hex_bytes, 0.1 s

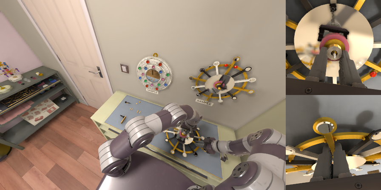R 408 764 249, -43 82 38, -67 -1 -74, 8. L 328 742 331, 0 100 0, -92 0 40, 26. Base. Camera 1613, 0 71 71, 100 0 0

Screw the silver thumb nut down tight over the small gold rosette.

800800800800800800FFF8097EC801800800AD0FFF800800800
